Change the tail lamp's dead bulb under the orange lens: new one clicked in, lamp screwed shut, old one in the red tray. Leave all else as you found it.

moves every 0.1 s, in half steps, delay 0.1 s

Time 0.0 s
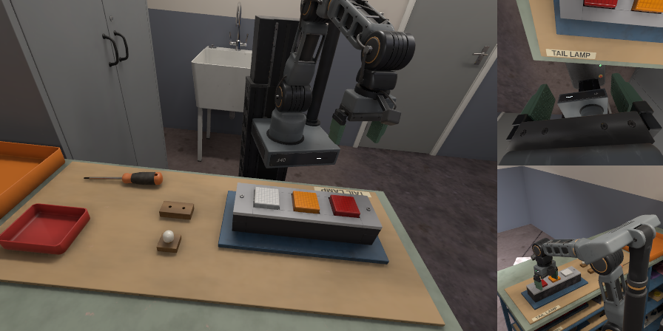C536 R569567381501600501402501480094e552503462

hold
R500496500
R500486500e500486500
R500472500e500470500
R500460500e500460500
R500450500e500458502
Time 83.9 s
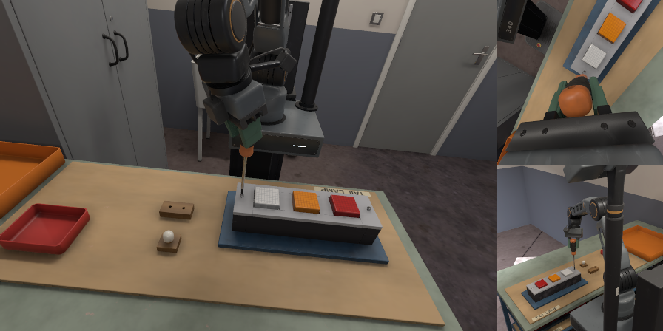C536 R504554351532593521553501415032e509477417

R500500502498602500500
R501500504498600500500
R501498504500600500500
R502498502500600500500
R502498500500602500500
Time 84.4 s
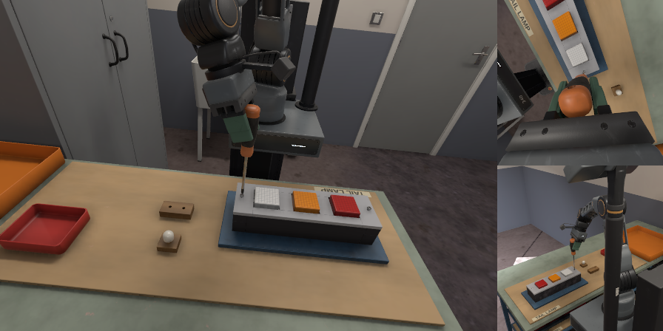C536 R504553352535593486461501408032e512471431

R502498502500600500500
R502500500500594500500
R502500500500590498500
R504498499498586498500
R504498499498582500500
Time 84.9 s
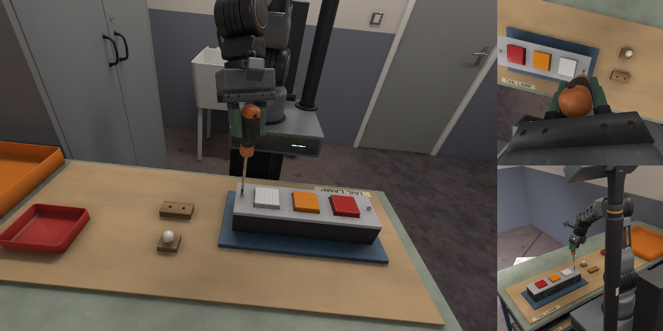C536 R504554352511593464403501475032e517468443

R502498498500574500500
R502500498500564498500
R500500500500546498500
R500500500500522498500
hold
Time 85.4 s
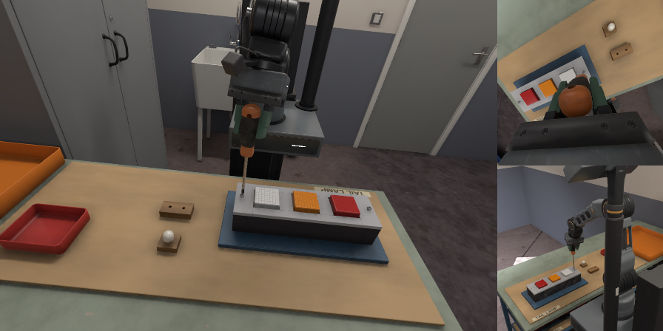C536 R505553352487593464407501536032e519468444

hold
hold
R498502500
R498508500
R498510500
R500510500500496500500
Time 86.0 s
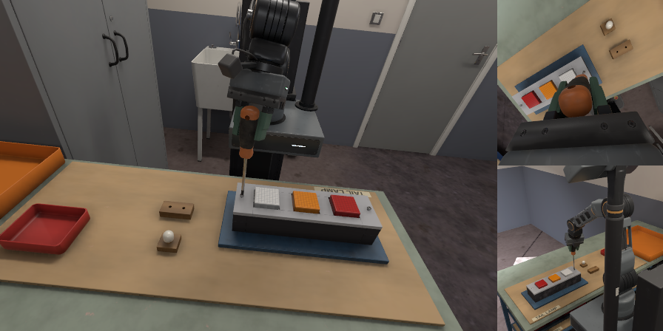C536 R504555352487593465408502539032e519468444

R500508502498478500500
R500508502498456502500
R500508502500438500500
R498508500502430500500
R498508500502426500500
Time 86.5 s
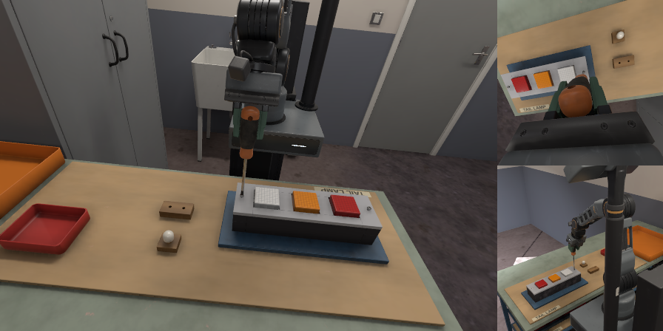C536 R504555352500592461400502503032e518468445

R498508500502418502500
R498510500502412502500
R496510499502406502500
R498510498502400502500
R498510498502396502500
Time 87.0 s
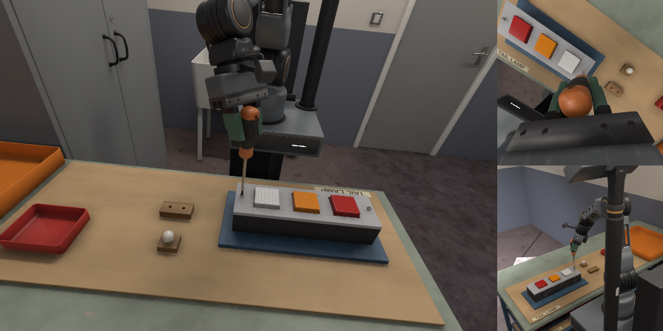C536 R504554352529592473429501430032e515469438

R498510498500396502500
R500510498500396500500
R501510496500398502500
R501510496502396502500
R501510496502394500500
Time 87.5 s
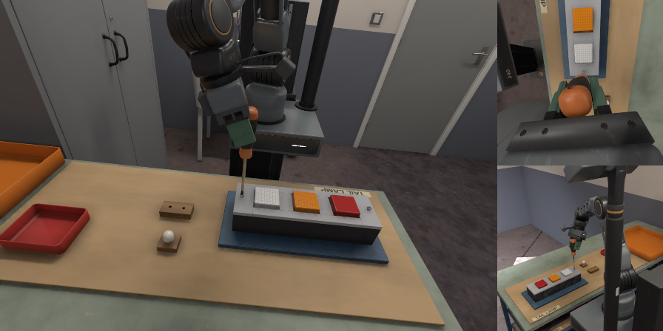C536 R503554351538592508518501402032e509474423

R502510498500396500500
R504510499500398500500
R504510499500414500500
R502510500502434500500
R502510500500462500500
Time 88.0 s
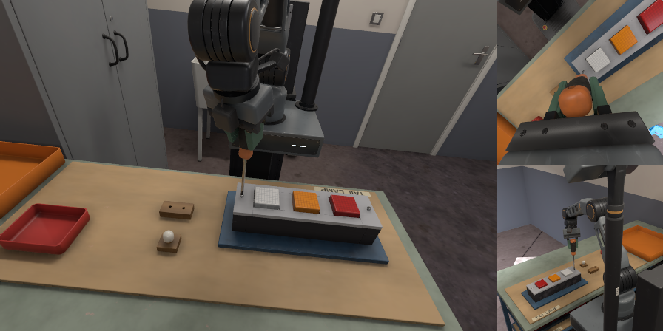C536 R504554350518592534587501451032e510480412

R500510502500486500500
hold
hold
R500504500502502500500
R498498500500506500500
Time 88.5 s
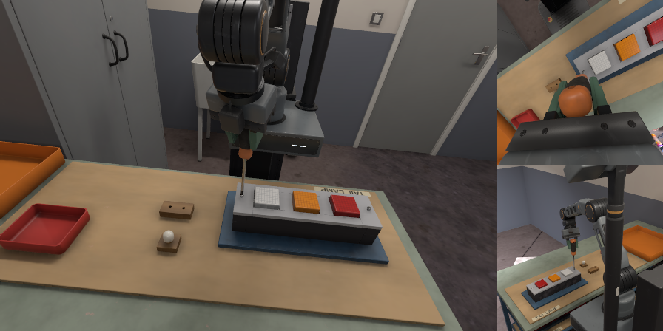C536 R504554350514592536592501461032e511480411

R496484503500508500500
R489470506500510500500
R464466517500526502500
R438472531502544500500
R417482542500552500500
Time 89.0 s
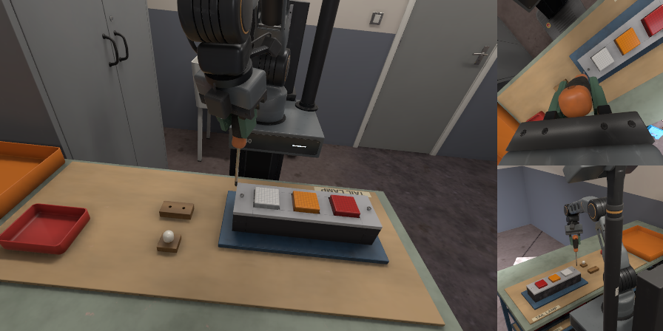C536 R498549353520592533584501446032e510479414

R407494545498554502500
R405500544491552511500
R403502542483546525500
R408508537474540544500
R415518530470534561500
